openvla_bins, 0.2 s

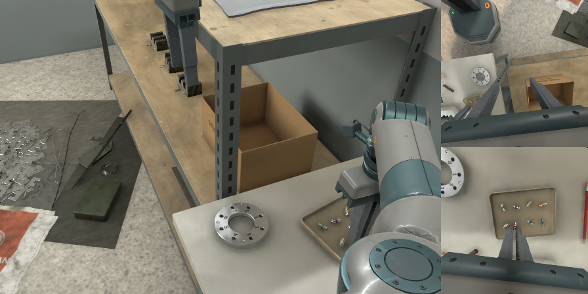R 263 164 793, -2 76 65, 95 -20 26, 7. L -73 -154 831, 6 79 61, -39 -54 75, 80. Camera 1518, 0 -77 -63

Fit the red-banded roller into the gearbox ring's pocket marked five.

101 126 123 151 100 131 0 129 161 108 122 136 118 79
